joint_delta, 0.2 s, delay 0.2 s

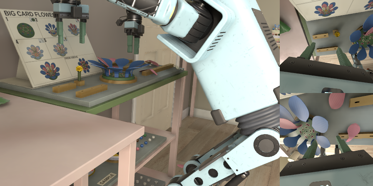R joints 139 31 -100 110 113 -76 69, 437 -68 932, -12 18 -98, 10 -98 -19, 64. L joints 152 55 -108 107 -71 92 28, 484 292 991, 0 0 -100, -36 -93 0, 71. Torso joints 343. Base. Camera -218 1121 1085, 44 -86 -25, -88 -47 5

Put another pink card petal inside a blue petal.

R464540472422577420475500 L499500500500500499500500 B500500500
